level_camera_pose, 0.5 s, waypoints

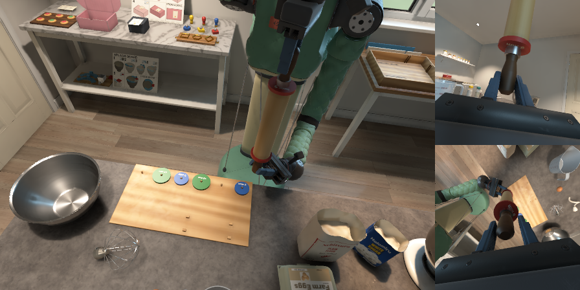R 157 260 461, -1 100 1, -49 0 -87, 42. L 157 622 463, -75 -54 -39, -46 0 89, 28. Camera 824, 4 75 66, 100 -5 0
R539565365499600501451500413042 L539656366425446461454500589028

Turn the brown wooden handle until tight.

R539565365499600501550501413042 L539655366425446461454500589000
